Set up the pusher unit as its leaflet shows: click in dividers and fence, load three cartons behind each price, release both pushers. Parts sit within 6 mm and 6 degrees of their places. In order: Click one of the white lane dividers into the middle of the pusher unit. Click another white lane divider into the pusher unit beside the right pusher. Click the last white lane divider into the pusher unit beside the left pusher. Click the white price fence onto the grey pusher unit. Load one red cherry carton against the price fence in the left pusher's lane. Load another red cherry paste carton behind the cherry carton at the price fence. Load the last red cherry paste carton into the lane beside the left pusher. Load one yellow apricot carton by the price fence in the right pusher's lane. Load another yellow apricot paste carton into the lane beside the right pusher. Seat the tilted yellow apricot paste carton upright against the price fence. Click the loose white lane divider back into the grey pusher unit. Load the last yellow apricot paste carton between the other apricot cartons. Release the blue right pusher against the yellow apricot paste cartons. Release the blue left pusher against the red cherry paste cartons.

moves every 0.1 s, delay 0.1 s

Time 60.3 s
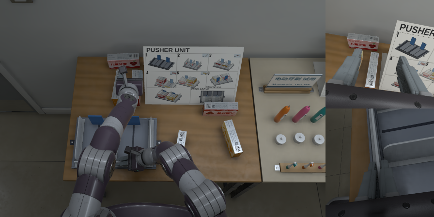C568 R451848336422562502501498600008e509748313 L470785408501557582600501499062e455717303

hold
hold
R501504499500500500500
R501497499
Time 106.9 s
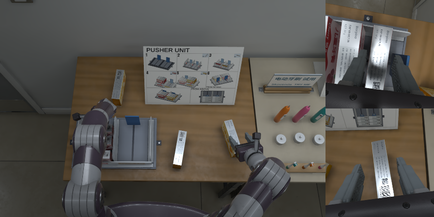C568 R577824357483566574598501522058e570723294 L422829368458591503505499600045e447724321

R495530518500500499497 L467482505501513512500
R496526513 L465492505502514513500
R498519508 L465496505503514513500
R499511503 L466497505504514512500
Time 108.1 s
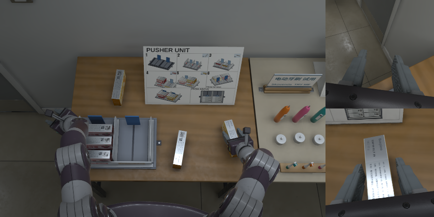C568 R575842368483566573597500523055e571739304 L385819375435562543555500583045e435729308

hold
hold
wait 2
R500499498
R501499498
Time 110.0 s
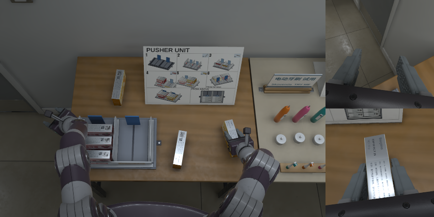C568 R575841367483566574597500522040e571739304 L385819375435561544556500583062e435730307

hold
R500500499500500500496
R500495499500500500505 L500495499500500499500
R500486499 L501487499499500498500
R498475499500499500500 L507484503498504497500
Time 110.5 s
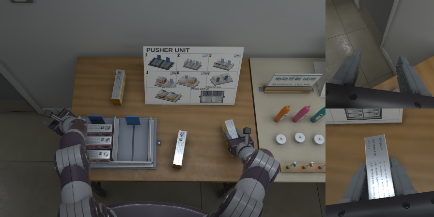C568 R575841367483566574597500522039e571739304 L385818375435562544556500583062e435729307

R496465498 L517488509497509496500
R489459497500496501500 L525493514496512495500
R477458496500492501500 L529497516495515495500
R466463495500488500500 L532500517495516495500
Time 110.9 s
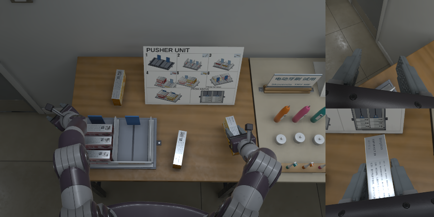C568 R573827366481566573597500525039e568726300 L392813379444568548565500576062e436723306

R455472492500485500500 L533501517495517495500
R449482490500483501500 L534500517495517496500
R447490489500482501500 L535500518496518497500
R446495489500481501500 L535500518497518497500
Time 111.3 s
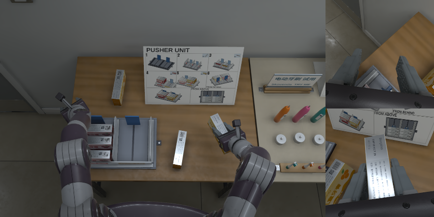C568 R555814363468566568590499544039e559715296 L407813387462575554582501557062e438719309

R446498488500481501500 L536500518498518498500
R445499487500482501500 L536499519499518499500
R446499486501482501500 L536499519500518500500
R446499486500481501500 L535499518500519500500
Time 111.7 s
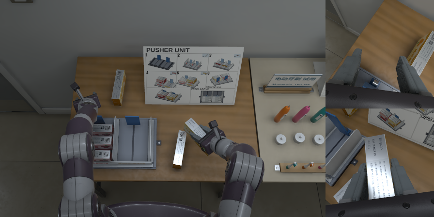C568 R531814359451566556575499566039e551713297 L422814396479578559594500533062e440718314

R446499486500481501500 L536499518501519500500
R447499487500482501500 L534498518504517500500
R447499486500482501500 L530498517507515500500
R451499486500483501500 L524497513510512499500
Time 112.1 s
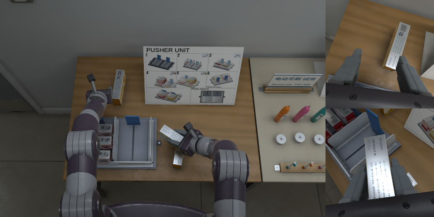C568 R507814354437566541554500584039e542714300 L438814404495576564600501506062e443722316

R458498489500485501500 L516496508510509499500
R463499490500487501500 L511496504509506499500
R460499489500486501500 L510498503507505499500
R454499488500484501500 L508498503507504499500
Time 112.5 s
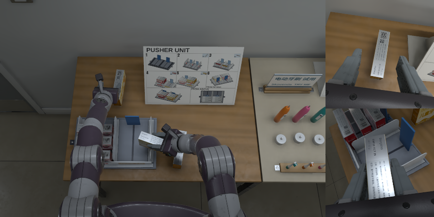C568 R487814349429566525533500594039e533715303 L446813409506567574600500492062e445735309

R453499488500484500500 L504499502506502499500e500503500
R457499488500485500500e487504502 Le500498503
R466498490500488501500 L500498499
R476499493500491501500
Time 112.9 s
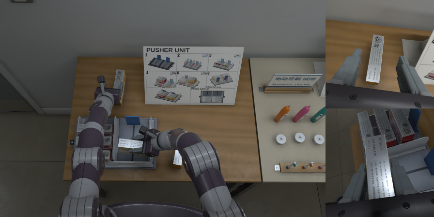C568 R467814345426566508511500599039e524718305 L448813410509562578599500489062e445736309

R487499495500495501500
R496499498
hold
hold
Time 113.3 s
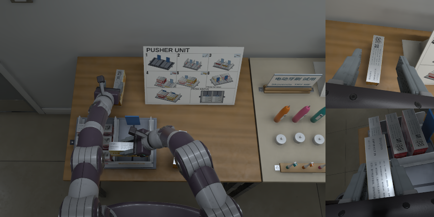C568 R460814343425566501502500600039e520719306 L448813410509562578599500489062e445736309

hold
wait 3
L502498499
hold
L501499499
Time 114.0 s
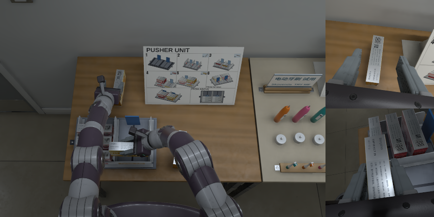C568 R460814343424566501502500600039e520719306 L448812410509562578599500488062e445736309

hold
R500502499500499499500e497499505 Le500501501
R498514499501499496500e492506508
R497524499501499494500e489513508
R498522499500500495500e492513505
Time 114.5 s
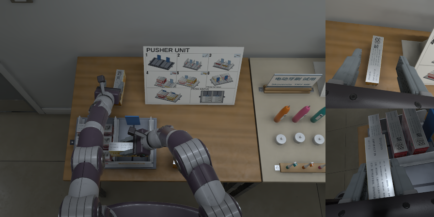C568 R459816343426568501501500600039e518720308 L448812410509562578599500488062e445736309

R499514498500500497500e494510503
R499509498e497507503
R499508498500500501500e497508505
R501516499500500503500
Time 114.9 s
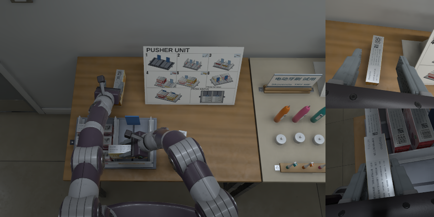C568 R458824343430571501500500600039e515725310 L448812410509562578599499489062e445736309

R503524499500500504500
R501528496500500504500
R498527495500501502500 L498500500
R495520495 L497500499500500500500
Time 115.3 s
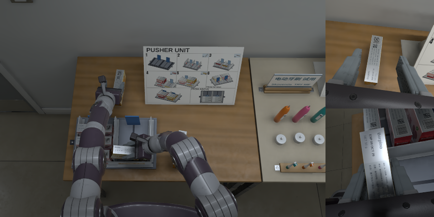C568 R460832343425566501501499600040e516733313 L449812410509562578599500488062e445736309

R495514495 L497499499
hold
R497507496499499500500
hold
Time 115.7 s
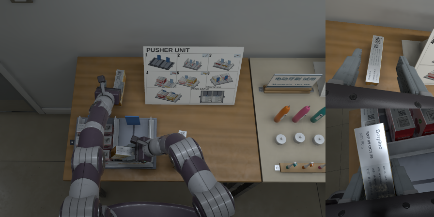C568 R460836343425566502502499600040e516736314 L448812410509562578599500489062e445736309

hold
R498505496499499500510
R498505496499499500506
hold
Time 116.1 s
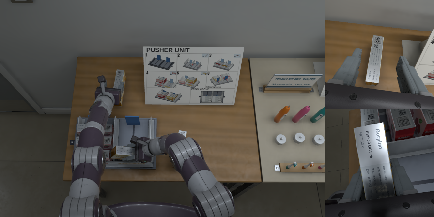C568 R460837342425566501501499600047e516737314 L448812410509562578599500489062e445736309

hold
hold
R501499499
hold
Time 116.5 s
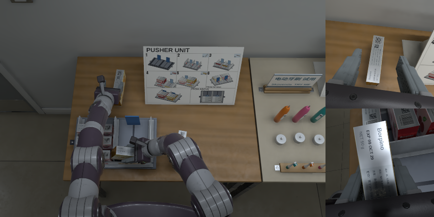C568 R459838342425566500500500600046e515738314 L448812410509562578599500489062e445736309

hold
R501490499 L501510507500500500496
R501480499 L502521515e501519519
R503471501500502500500 L503528520e501524525
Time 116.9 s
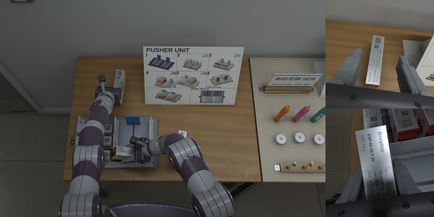C568 R459835342425566501501500600046e515736314 L448816413509562578599500488062e445738310

R507465502500505501500e504485496 L503532523501499500500e501533524
R515470503500510501500e513475486 L502533523e501522511
R522479505500514501500 L502533522
R525489506500516502500 L502530517
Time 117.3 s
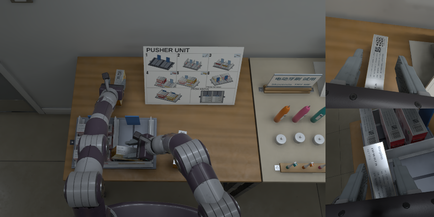C568 R464822343425565510512499599046e519725308 L449830423509562578599500489058e445749322

R526497507500518502500 L502526512
R526499507500518501500 L501517507
R526499506501517501500e506498495 L501511503501499500497e501521499
R525500505501516501500e504498501 Le501514497
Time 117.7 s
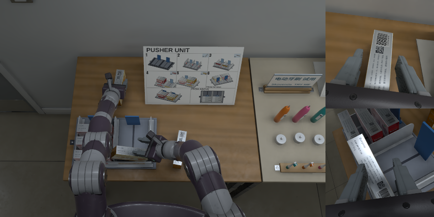C568 R475820347428563529538500593046e526722303 L450841429508562578599500490058e445761328

R522500505501514501500 L500501499500500501500
R517500504500510500500
R511500503500507500500 L500499499500500500500
R506500501
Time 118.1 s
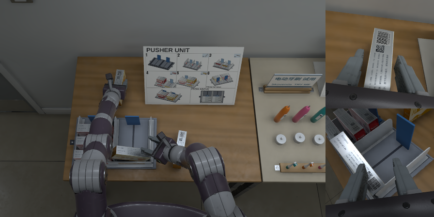C568 R483820349434562542554500584046e528720302 L450842429508562578599500490055e446765328

hold
hold
hold
R500499499500501500516 L501499499500500500496
hold
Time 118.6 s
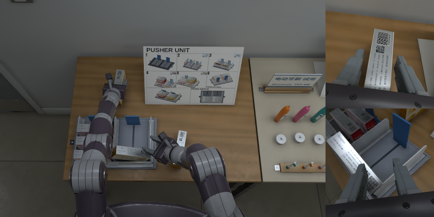C568 R484821349435562544556500583046e529720302 L450842429508562578599500490055e445764328

L500499499500500500496
L500499499
L500499499500500500496
hold
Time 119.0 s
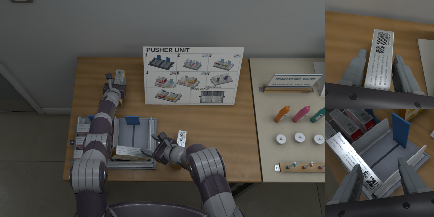C568 R484821349435562544556500583062e528720301 L450842429508562578599500490043e445764328

L501499499501500500496
hold
L500499498500500500496
L500499499
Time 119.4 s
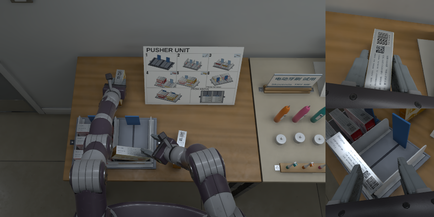C568 R484821349435562544556500583062e528720301 L450842429508561579599500490040e446765328

R503495498 L500495499500500500496
R508488498501502500500 L501487499500500500505
R518485497501504500500 L501477499
R531487495500507500500e517490482 L501470498
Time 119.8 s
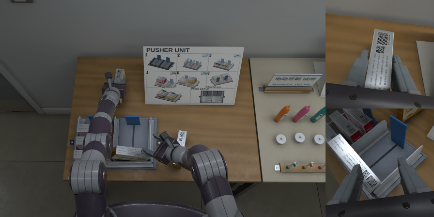C568 R487817349436561546558500581062e530718300 L450838429508562578599500490039e445762328

R543491495500511500500e521491484 L501471499e500484501
R550494494500513500500 L501477499
R554497494500513500500 L500485500
R554499494500514500500 L500494499
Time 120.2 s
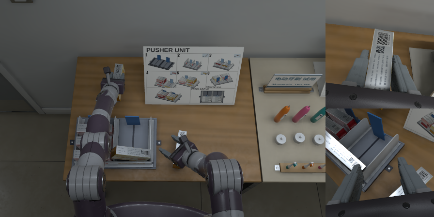C568 R507814347444561556570500571062e538713293 L450828429508562578599500490039e445753326

R554499494500514499500
R555499493499514499500 L500498499
R555500493499514500500e513498494 Le500494505
R555500494500514500500
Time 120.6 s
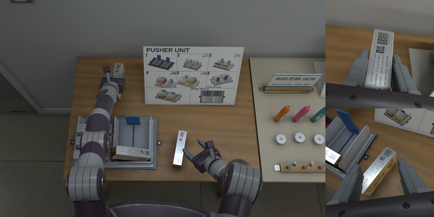C568 R531813344457562566584500555062e549712289 L450827429508562578599500490039e445752326

R556500493500514500500
R556500493500514499500
R556500493500514499500
R556500493500515499500
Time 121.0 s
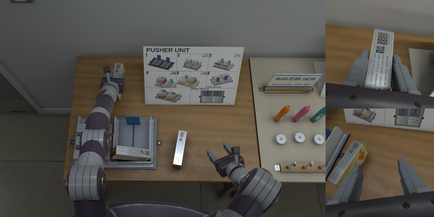C568 R556813341471561573593500537062e560712285 L450827429508562578599500490039e445750327

R556500493500515499500
R556500493500514500500
R556500493499514500500
R556500492499514499500
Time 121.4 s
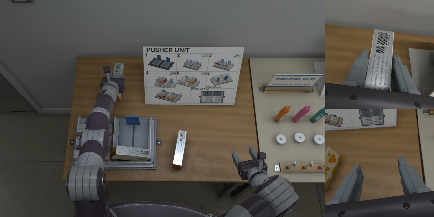C568 R581814338487561578599501516062e570713281 L450827429508562578599500490039e445750327

R556500492500514499500
R557500492500515499500
R553500492500514499500
R547499492500512500500
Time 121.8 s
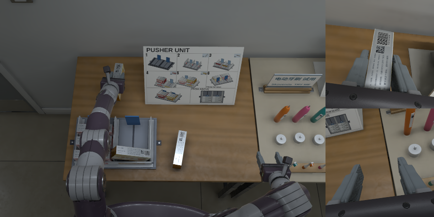C568 R606814334503561579600500496062e578715278 L450827429508562578599500490039e445750327

R538499493499510500500
R528499495499507499500
R517499497500505499500
hold
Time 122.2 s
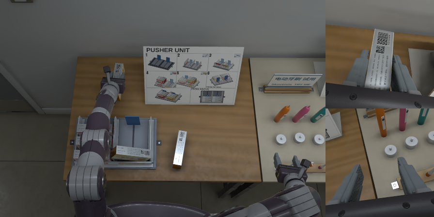C568 R621814332513562578599500483062e584716276 L450827429508562578599500490039e445750327

hold
R499499499
hold
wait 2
L498499499
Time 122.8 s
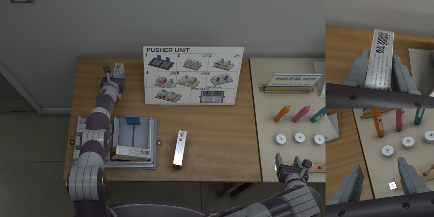C568 R622814332514562577598500482062e584717276 L450827429508562578599500490039e445750327

hold
hold
hold
B500502500
B499509500
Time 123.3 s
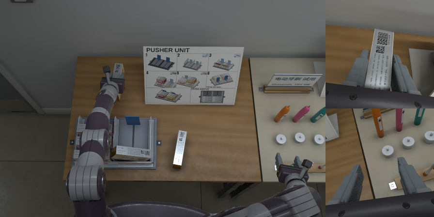C568 R622814332514562577598500482062e584717276 L450827429508562578599500490039e445750327

B499518500
B498527500
B498536500
B497544500
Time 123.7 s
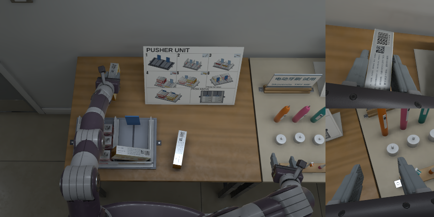C568 R615814332514562577598500482062e576717276 L443827429508562578599500490039e438750327

B497551499
B497556499
B496560500
B496564500
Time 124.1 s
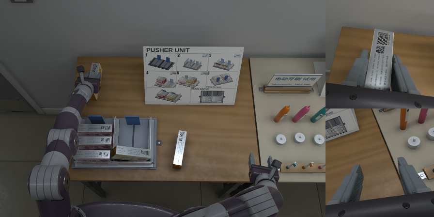C568 R592814332514562577598500482062e554717276 L420827429508562578599500490039e416750328

B496567500
B496567500
B496566500
B496564499
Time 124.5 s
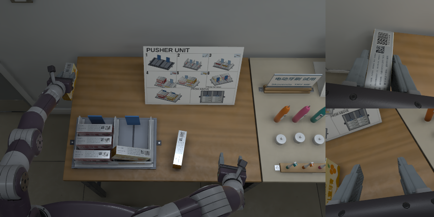C568 R563814332515562577598500482062e525717276 L391827430508562578599500490039e386750328

B496561499
B497557500
B497551500
B497543500
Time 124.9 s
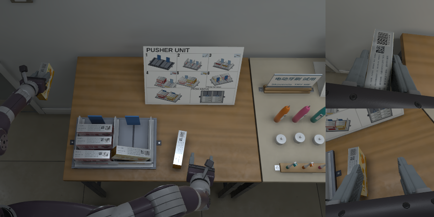C568 R535814332515562577598500481062e498717277 L364827430508562578599500489039e359750328

B498535500
B499527500
B499518500
B499508500
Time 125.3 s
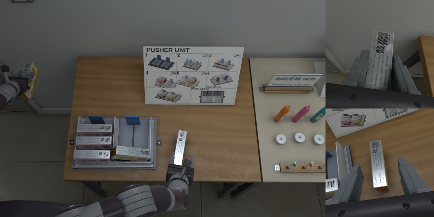C568 R519813333515562577598500481062e481717277 L347827430509562578599500489039e343750329

hold
hold
hold
hold
